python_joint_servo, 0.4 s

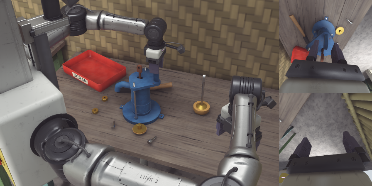R joints 103 71 -93 109 97 -98 39, 461 -401 357, 0 0 -100, 0 -100 0, 94. L joints 93 27 -96 81 93 -86 -5, 603 128 268, 0 0 -100, -86 -51 0, 39. Torso joints 309. Base. Camera -156 -812 1083, 46 64 -62, 80 -60 -4
right.servo_j([1.802, 1.232, -1.615, 1.899, 1.699, -1.711, 0.674])
right.gripper.move(0.094)
left.servo_j([1.624, 0.463, -1.672, 1.419, 1.628, -1.504, -0.083])
left.gripper.move(0.039)
torso.move(0.309)
base.move(0.000, 0.000, 0.000)

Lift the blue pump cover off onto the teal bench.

left.servo_j([1.559, 0.459, -1.687, 1.410, 1.579, -1.452, -0.083])
left.gripper.move(0.027)
